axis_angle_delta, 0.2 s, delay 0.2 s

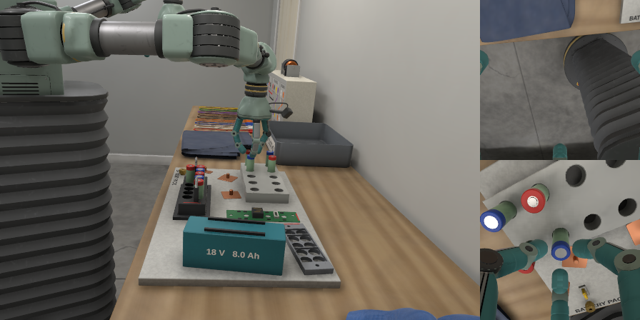R 555 -236 100, -1 0 -100, -98 -19 0, 30, tips 0 -23 147, 20 12 147, -20 11 146. L 441 104 330, 0 0 -100, 0 -100 0, 142, tips 0 82 147, 71 -41 147, -71 -41 147. Base. Camera 60 -1074 379, 46 83 -30, 88 -47 6

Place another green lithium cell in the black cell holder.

right position: 0.0 -0.1 -1.3; rotation: 0.08 -0.99 -0.10 0.1; gripper: 2.9; index: -0.1 0.0 0.0; middle: 0.1 0.0 0.0
left position: 0.0 0.0 0.0
base: 0.0 0.0 0.0
